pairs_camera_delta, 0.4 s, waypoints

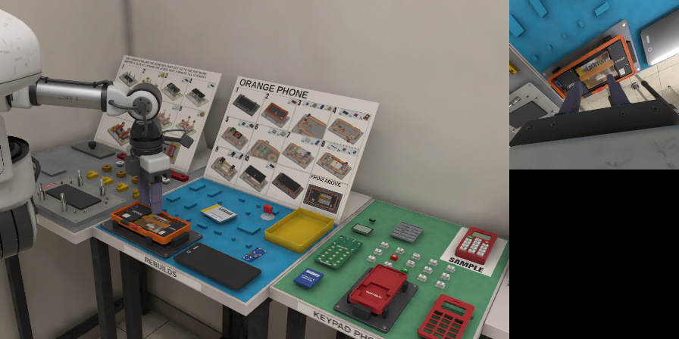R -223 73 1038, -3 93 38, 61 31 -73, 46. Base. Camera 550, 3 -92 -39

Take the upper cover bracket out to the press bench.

position x=-34 y=-3 z=+30 rotation rx=+0.7 ry=-13.9 rz=-5.8
